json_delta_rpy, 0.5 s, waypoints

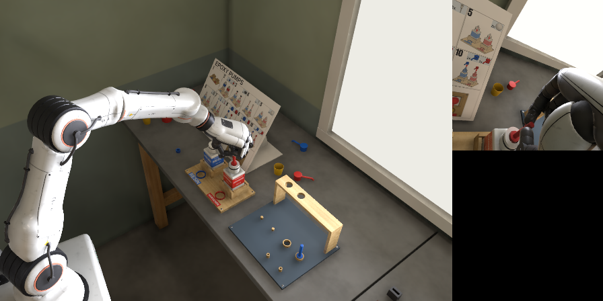R 710 205 999, 8 -3 -100, 92 -37 8, 0, tips 25 52 154, 26 78 156, 9 63 89, -14 60 80, -31 59 73. Base. Camera 241 -658 1942, 33 65 -68, 89 -46 -1

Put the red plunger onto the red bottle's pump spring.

{"arm": {"position": {"x": 0.6, "y": -0.8, "z": -6.4}, "thumb": {"thumb_x": 1.0, "thumb_y": 7.2, "thumb_z": -3.4}, "index": {"index_x": 1.0, "index_y": -6.0, "index_z": -4.0}, "middle": {"middle_x": 0.0, "middle_y": -0.4, "middle_z": 0.2}, "ring": {"ring_x": 0.0, "ring_y": 1.0, "ring_z": -1.0}, "little": {"little_x": 0.7, "little_y": -0.3, "little_z": 0.3}}}
